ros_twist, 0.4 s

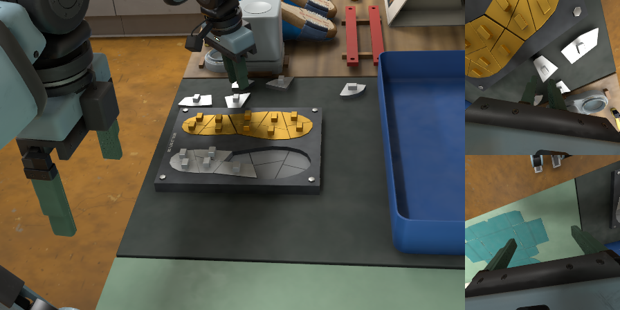R 424 -145 299, 0 0 -100, 0 100 0, 110. L 418 476 58, 9 10 -99, -74 68 0, 23. Base. Camera 715 -589 695, -23 77 -60, 97 23 -9

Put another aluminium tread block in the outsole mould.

right_twist: {linear: {x: 0.000, y: 0.000, z: 0.000}, angular: {x: 0.00, y: 0.00, z: 0.00}}
right_gripper: {position: 0.110}
left_twist: {linear: {x: -0.034, y: 0.141, z: -0.031}, angular: {x: 0.08, y: -0.03, z: 1.34}}
left_gripper: {position: 0.023}
cmd_vel: {linear: {x: 0.000, y: 0.000}, angular: {z: 0.000}}
